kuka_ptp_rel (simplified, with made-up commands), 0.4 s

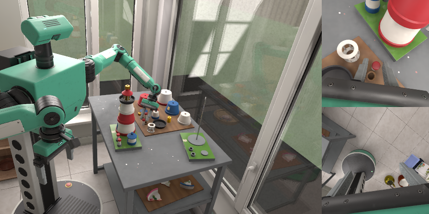R joints 143 72 -120 125 -67 98 -130, 413 -358 357, 0 0 -100, 0 -100 0, 110. L joints 91 97 -119 106 -54 66 -102, 359 470 63, -5 -65 -76, -100 6 1, 33. Torso joints 641. Base. Camera 874 -805 945, -27 83 -50, 93 36 11

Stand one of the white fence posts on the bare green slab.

L: PTP_REL {A1 -0.81, A2 -0.79, A3 -0.79, A4 -0.11, A5 0.27, A6 -1.65, A7 -0.62}
